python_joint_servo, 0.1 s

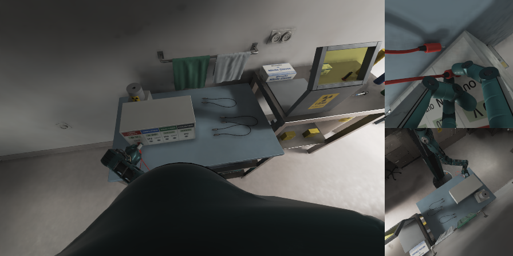R joints -43 18 73 -17 -94 43, 499 218 54, 76 -19 -63, 65 17 74, 21, tips 0 30 105, 12 7 150, -11 7 149. Torso joints 763. Base. Camera 95 -15 843, 50 -11 -86, -22 -98 0
arm.servo_j([-0.754, 0.311, 1.267, -0.301, -1.639, 0.754])
arm.gripper.move(0.021)
arm.move_thumb(0.000, 0.030, 0.105)
arm.move_index(0.012, 0.007, 0.150)
arm.move_middle(-0.011, 0.007, 0.149)
torso.move(0.763)
base.move(0.000, 0.000, 0.000)

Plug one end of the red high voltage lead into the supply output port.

arm.servo_j([-0.717, 0.262, 1.353, -0.233, -1.587, 0.732])
arm.gripper.move(0.006)
arm.move_index(-0.005, -0.002, 0.138)
arm.move_middle(0.006, -0.003, 0.137)
